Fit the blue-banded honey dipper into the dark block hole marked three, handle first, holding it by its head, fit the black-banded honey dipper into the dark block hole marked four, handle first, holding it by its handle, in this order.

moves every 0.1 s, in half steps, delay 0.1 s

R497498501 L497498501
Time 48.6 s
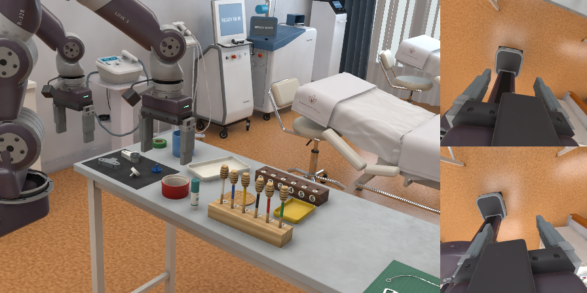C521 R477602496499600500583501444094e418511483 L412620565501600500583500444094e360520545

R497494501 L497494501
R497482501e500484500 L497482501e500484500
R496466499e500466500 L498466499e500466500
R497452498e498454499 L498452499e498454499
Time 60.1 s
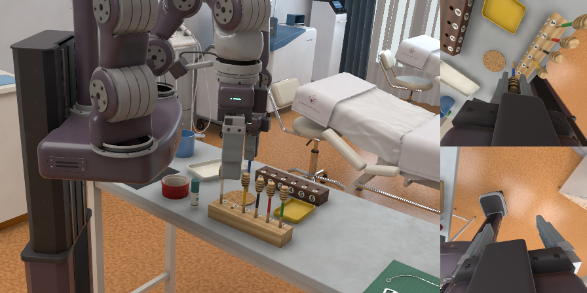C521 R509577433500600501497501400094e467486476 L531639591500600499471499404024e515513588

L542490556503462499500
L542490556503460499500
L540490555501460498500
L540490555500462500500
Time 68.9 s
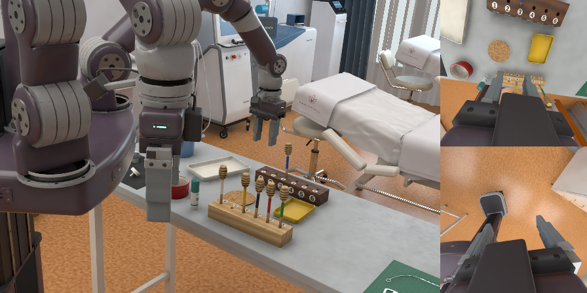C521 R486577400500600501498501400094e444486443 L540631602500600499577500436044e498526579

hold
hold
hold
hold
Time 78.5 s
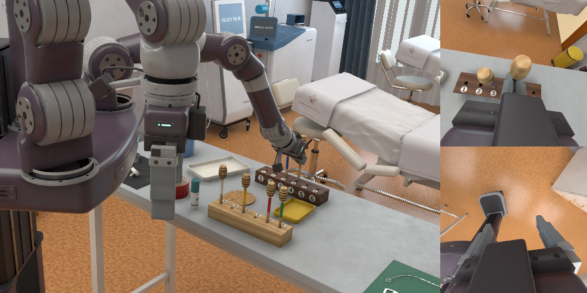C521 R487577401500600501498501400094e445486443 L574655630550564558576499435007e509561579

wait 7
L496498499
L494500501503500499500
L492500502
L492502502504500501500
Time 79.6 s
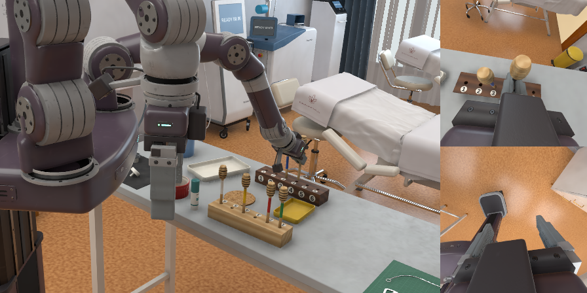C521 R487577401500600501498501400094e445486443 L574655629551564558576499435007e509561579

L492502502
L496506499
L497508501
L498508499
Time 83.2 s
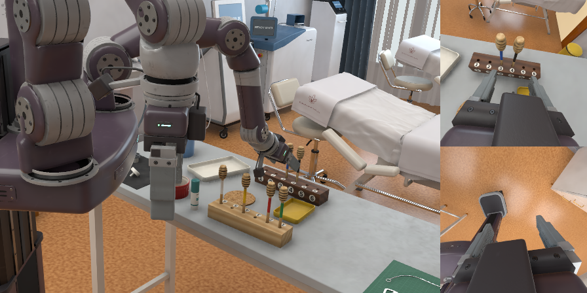C521 R487577401500600501498501400094e445486443 L559652614551563559575501434070e508550571

hold
hold
hold
hold
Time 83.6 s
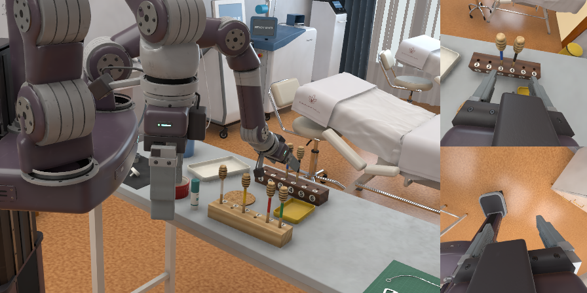C521 R487577401500600501498501400094e445486443 L559652614551563559575501434070e508550571

hold
hold
hold
hold
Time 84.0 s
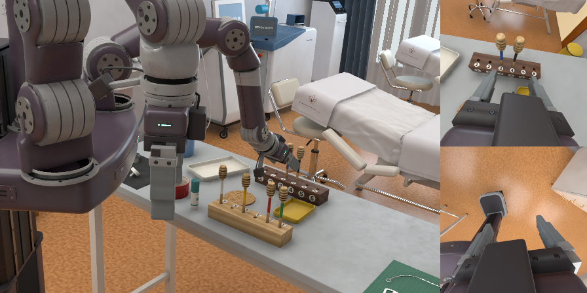C521 R487577401500600501498501400094e445486443 L559652614551563559575501434070e508550571

done
